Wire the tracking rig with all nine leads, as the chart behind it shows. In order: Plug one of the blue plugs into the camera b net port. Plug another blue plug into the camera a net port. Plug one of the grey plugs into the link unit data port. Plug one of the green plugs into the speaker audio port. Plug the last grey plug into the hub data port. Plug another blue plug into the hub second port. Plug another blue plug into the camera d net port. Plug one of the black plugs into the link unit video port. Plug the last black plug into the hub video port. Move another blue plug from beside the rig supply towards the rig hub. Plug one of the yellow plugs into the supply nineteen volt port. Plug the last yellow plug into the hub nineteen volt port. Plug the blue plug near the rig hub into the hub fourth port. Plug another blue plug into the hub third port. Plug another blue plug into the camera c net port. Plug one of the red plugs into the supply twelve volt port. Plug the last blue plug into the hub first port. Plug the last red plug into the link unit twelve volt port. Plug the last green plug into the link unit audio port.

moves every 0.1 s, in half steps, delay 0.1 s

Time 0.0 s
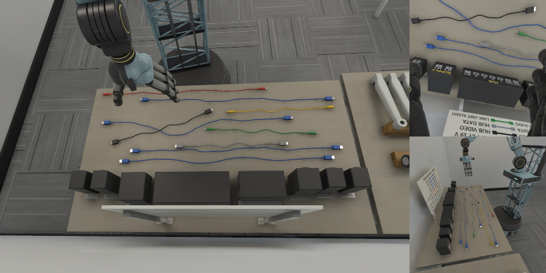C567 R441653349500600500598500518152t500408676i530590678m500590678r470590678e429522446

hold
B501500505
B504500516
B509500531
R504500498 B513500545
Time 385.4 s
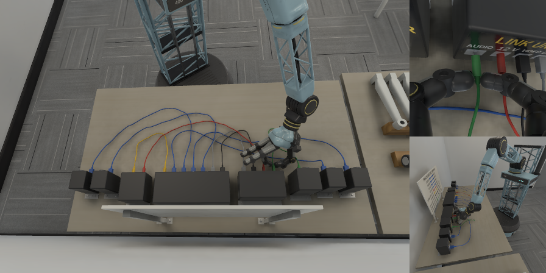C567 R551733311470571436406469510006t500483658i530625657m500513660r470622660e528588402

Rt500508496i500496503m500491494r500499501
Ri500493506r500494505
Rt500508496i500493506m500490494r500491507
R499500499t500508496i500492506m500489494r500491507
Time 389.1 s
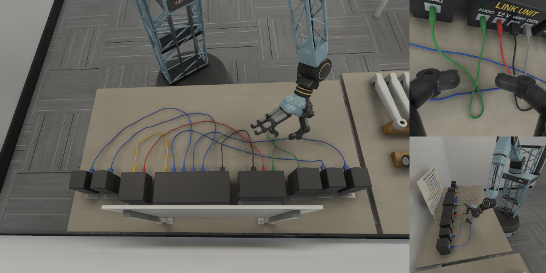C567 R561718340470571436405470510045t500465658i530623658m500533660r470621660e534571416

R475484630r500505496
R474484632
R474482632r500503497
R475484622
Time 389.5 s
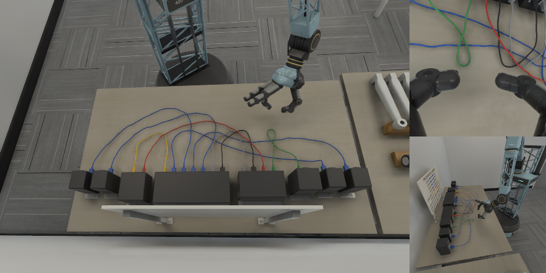C567 R555714372471571436405470510045t500465658i530623658m500533660r470625656e536557431

R478488606
R484492582
R489494554
R493496529
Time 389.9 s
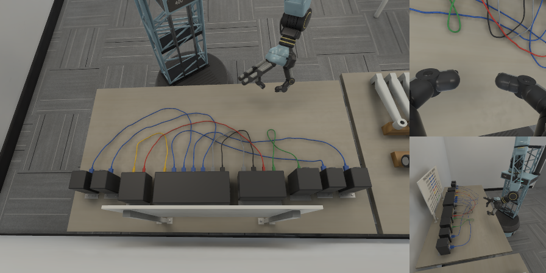C567 R552712389471571436405469510045t500465658i530623658m500533660r470625656e537553438

R496500510
hold
hold
hold
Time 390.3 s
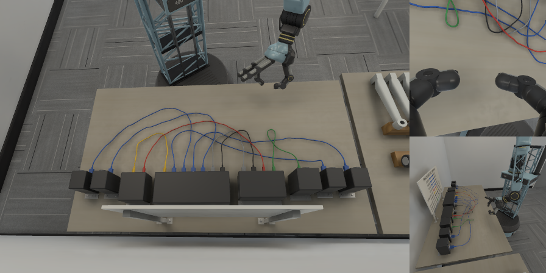C567 R551711392470571436405469510045t500465658i530623658m500533660r470625656e538552439

hold
hold
hold
hold
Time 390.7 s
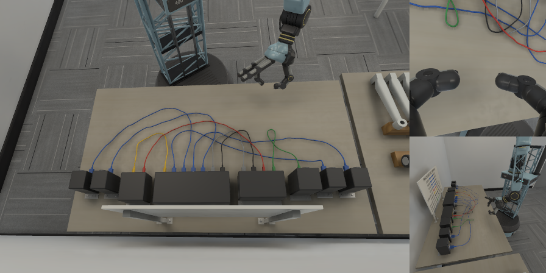C567 R551711392470571436406469510045t500465658i530623658m500533660r470625656e538552439

hold
hold
hold
hold
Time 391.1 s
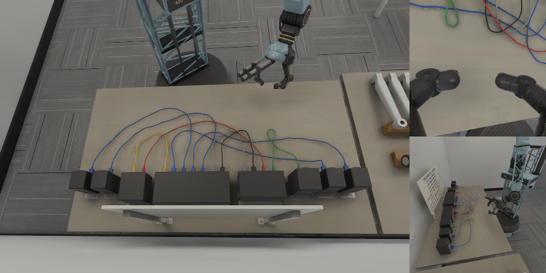C567 R551711392470571436406469510045t500465658i530623658m500533660r470625656e538552439

done
